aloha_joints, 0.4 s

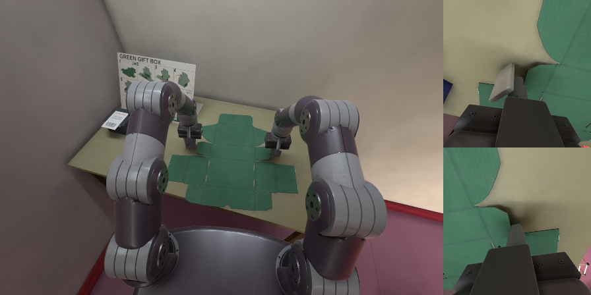R joints -2 31 31 77 -1 41 3, 507 -173 35, 1 -1 -100, 0 -100 1, 0. L joints 0 44 8 87 -1 41 1, 521 190 40, -1 1 -100, 0 -100 -1, 0. Torso joints 639. Base. Head 6 53. Camera 17 7 707, 60 6 -80, 10 -100 0
[-0.004, 0.772, 0.138, 1.516, -0.023, 0.721, 0.020, 0.00, -0.043, 0.549, 0.541, 1.336, -0.023, 0.707, 0.058, 0.00, 0.639, 0.000, 0.000, 0.000, 0.098, 0.921]

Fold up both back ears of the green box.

[0.023, 0.819, 0.116, 1.449, -0.023, 0.762, -0.007, 0.00, -0.022, 0.581, 0.541, 1.314, -0.024, 0.696, 0.039, 0.00, 0.639, 0.000, 0.000, 0.000, 0.098, 0.921]
